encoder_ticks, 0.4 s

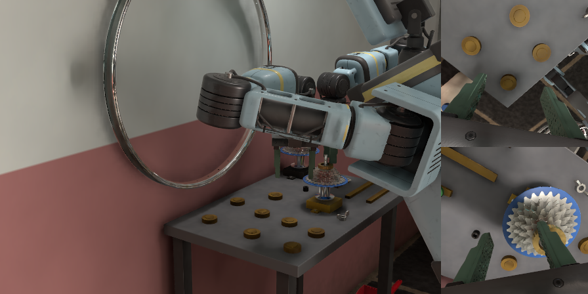R joints 141 42 -110 123 99 -76 36, 421 -161 140, 0 2 -100, -67 74 2, 57. L joints 136 38 -96 131 -80 85 -147, 369 124 173, 1 0 -100, -86 -51 -1, 70. Torso joints 344. Base. Camera -356 1330 620, 60 -76 -26, -79 -62 -1
3648,2524,800,3451,3173,1188,2457,57,3599,2475,951,3534,1140,3010,372,70,344,0,0,2048

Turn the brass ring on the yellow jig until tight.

3625,2415,820,3391,3180,1191,2240,57,3600,2474,952,3532,1142,3011,371,70,343,0,0,2048
